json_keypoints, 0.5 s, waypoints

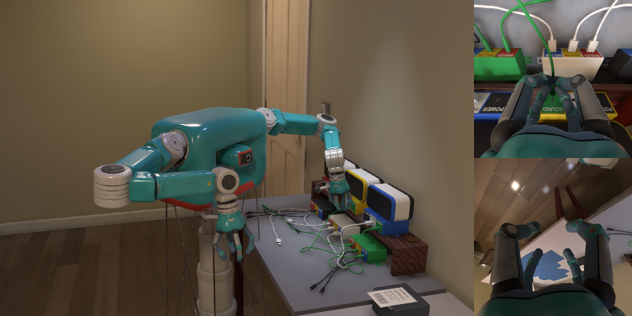R 348 -332 215, 16 2 -99, 62 78 12, 55, tips 0 -34 123, 34 0 123, 0 34 123, -34 0 123. L 375 347 131, 12 15 -98, -99 -6 -14, 5, tips 0 7 120, 8 0 121, 0 -12 123, -12 0 123. Base. Camera 1029 -1261 816, -56 78 -27, 81 58 -1
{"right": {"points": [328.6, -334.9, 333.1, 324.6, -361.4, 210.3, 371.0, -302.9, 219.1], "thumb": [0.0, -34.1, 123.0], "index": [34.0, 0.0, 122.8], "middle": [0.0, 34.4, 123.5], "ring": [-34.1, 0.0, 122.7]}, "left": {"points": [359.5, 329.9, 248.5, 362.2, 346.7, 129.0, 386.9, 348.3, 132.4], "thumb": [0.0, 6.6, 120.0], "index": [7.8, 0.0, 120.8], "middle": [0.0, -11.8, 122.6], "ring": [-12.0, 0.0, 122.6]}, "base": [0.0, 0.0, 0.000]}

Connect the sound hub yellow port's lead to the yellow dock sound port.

{"right": {"points": [328.5, -334.8, 333.2, 324.5, -361.4, 210.3, 370.9, -302.9, 219.2], "thumb": [0.0, -35.0, 122.9], "index": [33.7, 0.0, 122.7], "middle": [0.0, 34.7, 123.4], "ring": [-34.4, 0.0, 122.7]}, "left": {"points": [370.2, 342.0, 245.7, 373.6, 357.2, 126.3, 393.4, 358.5, 128.7], "thumb": [0.0, -6.6, 111.3], "index": [-14.3, 0.0, 103.7], "middle": [0.0, 15.4, 103.4], "ring": [15.2, 0.0, 103.4]}}
